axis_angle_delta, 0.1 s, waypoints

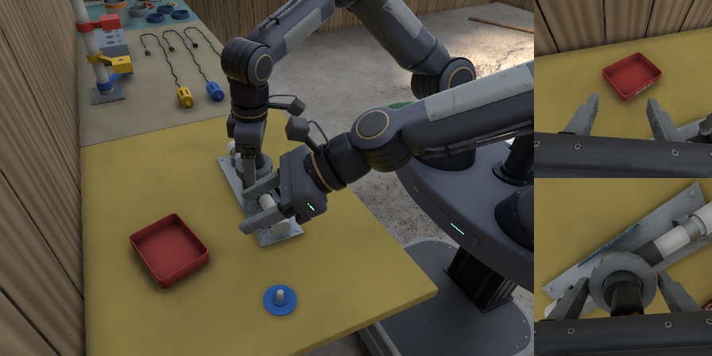R 561 -162 77, -1 0 -100, 47 88 -1, 85. L 631 16 142, 76 -31 -57, -38 -93 0, 60. Base. Camera 746 397 544, -27 -71 -65, -93 37 -2

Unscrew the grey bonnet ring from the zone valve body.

right position: 0.0 0.0 0.0; rotation: 0.00 -0.01 -1.00 38.7
left position: 0.1 0.0 -0.1
base: 0.0 0.0 0.0
